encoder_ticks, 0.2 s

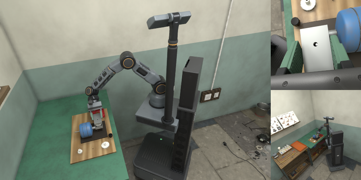R joints -34 37 96 52 65 52, 377 375 122, -47 55 -70, 75 66 1, 51. Torso joints 488. Base. Camera -269 1034 931, 38 -74 -56, -91 -42 -6
1661,2475,3141,2638,2789,2637,51,488,0,0,2048

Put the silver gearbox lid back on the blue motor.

1661,2480,3141,2640,2786,2633,41,488,0,0,2048
